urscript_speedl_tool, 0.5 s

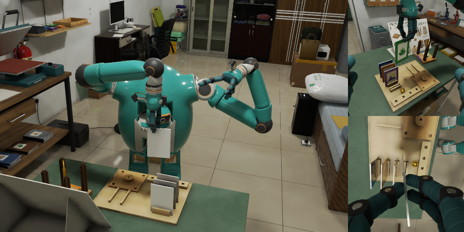R -53 555 1148, 2 100 6, 11 -7 99, 0, tips 0 -9 145, 12 6 147, -12 7 146. L 185 460 1343, -74 29 -61, -64 -3 77, 126, tips 0 75 145, 12 -74 147, -12 -74 147. Base. Camera 873, 2 40 92, 100 -4 0

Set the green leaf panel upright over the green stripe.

speedl(in_tool([0.246, -0.042, -0.033, 0.04, 0.05, -0.81]), a=5) # right
rq_move(255) # right
set_thumb([0.000, 0.000, 0.000]) # right
set_index([0.000, 0.000, 0.000]) # right
set_middle([0.000, 0.000, 0.000]) # right
speedl(in_tool([0.000, 0.000, 0.000, 0.00, 0.00, 0.00]), a=5) # left
rq_move(0) # left
set_thumb([0.000, 0.000, 0.000]) # left
set_index([0.000, 0.000, 0.000]) # left
set_middle([0.000, 0.000, 0.000]) # left
set_base([0.000, 0.000, 0.000])
